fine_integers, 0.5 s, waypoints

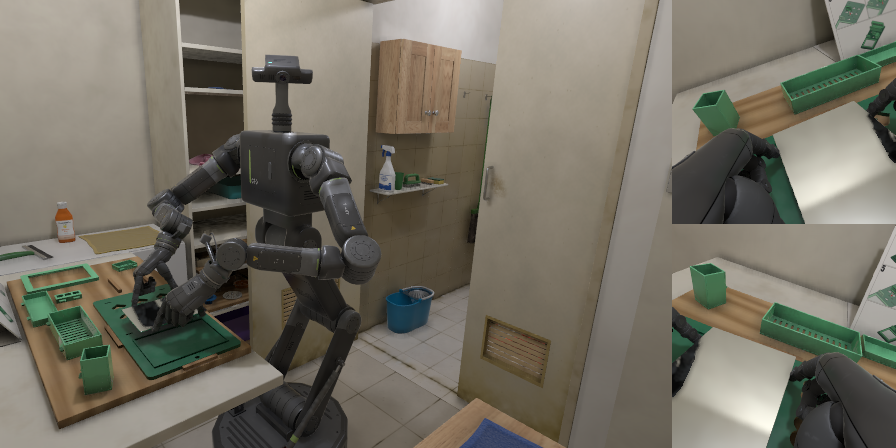R 445 48 915, 0 39 -92, 100 -2 -1, 72, tips 13 -12 122, 15 106 123, 6 43 75, -10 40 66, -21 39 59. L 446 199 915, -1 -39 -92, -100 1 0, 72, tips 16 12 123, 15 -105 124, 6 -44 74, -10 -40 66, -22 -39 59. Base. Camera 820 1147 1426, -66 -70 -26, -73 68 3
44491,4848,91451,-20211,-19843,-3990,7151,1277,-1171,12229,1517,10616,12344,589,4344,7465,-954,4026,6627,-2089,3919,5936,44588,19936,91492,19894,-20148,3966,7182,1576,1239,12300,1529,-10507,12392,617,-4379,7434,-977,-4006,6575,-2173,-3938,5919,0,0,0

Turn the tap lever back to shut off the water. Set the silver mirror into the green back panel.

44858,14721,91513,-20086,-19883,-4046,6846,1621,-1073,12225,1853,10253,12434,581,4325,7461,-953,4035,6671,-2071,3876,5939,45122,28939,91441,19838,-20151,4047,7006,2347,1021,12385,1854,-10604,12399,663,-4378,7408,-983,-4022,6539,-2127,-3937,5855,-4,-2,-1
